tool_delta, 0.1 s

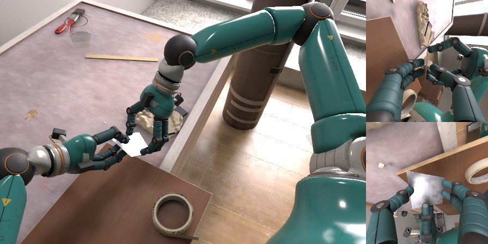R -74 522 367, -39 85 -36, 68 0 -74, 55, tips 0 -35 145, 12 37 146, -12 36 147. L -111 511 340, 61 53 59, 39 -85 35, 10, tips 0 14 145, 12 -13 146, -12 -13 146. Camera 1378, 5 77 63, 100 -7 0

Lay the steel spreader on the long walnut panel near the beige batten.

R500500500500500500485t500506499i500495500m500495500 L500500503500500500493t500496500i500504500m500504500
